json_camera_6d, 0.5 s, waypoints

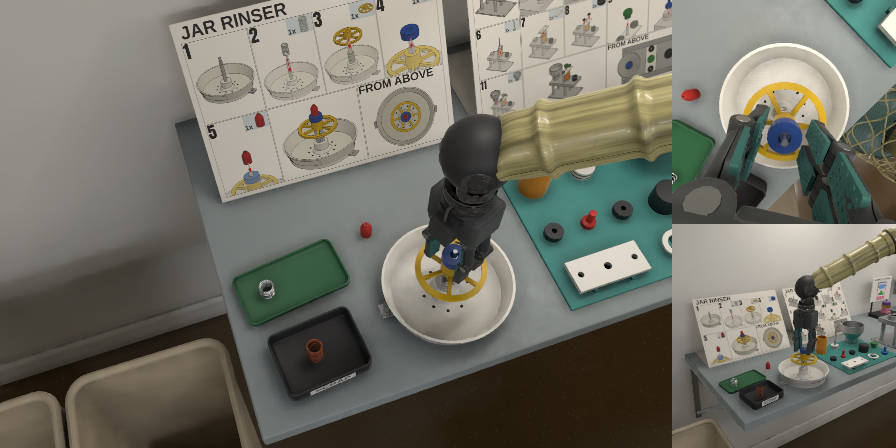R 164 39 949, 3 50 86, 66 64 -40, 42. Camera 975, -3 -50 -86
{"arm": {"position": [0.164, 0.039, 0.949], "rotation": [0.752, -0.582, 0.310, 0.658, 0.639, -0.398], "gripper": 0.042}}

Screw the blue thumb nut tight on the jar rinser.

{"arm": {"position": [0.165, 0.039, 0.949], "rotation": [0.157, -0.857, 0.491, 0.987, 0.119, -0.107], "gripper": 0.042}}
